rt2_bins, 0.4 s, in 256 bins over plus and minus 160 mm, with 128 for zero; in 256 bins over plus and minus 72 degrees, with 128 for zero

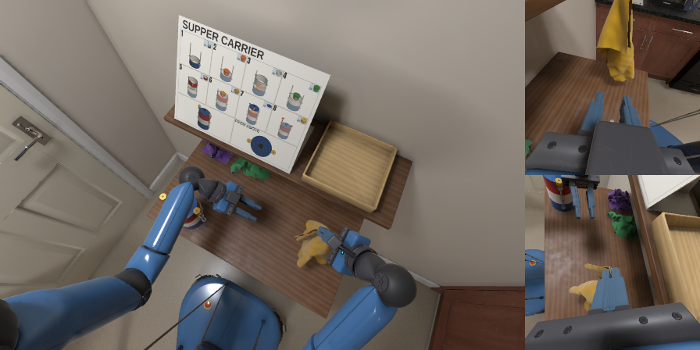R 488 -146 358, 34 57 -75, 91 0 42, 2. L 477 60 240, 9 -88 -47, -100 -9 -3, 28. Base. Camera 293 -52 1037, 36 17 -92, 47 -88 2

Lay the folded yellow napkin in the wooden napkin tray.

0 128 128 128 128 128 128 250 116 109 132 124 129 144 178 128 128 128
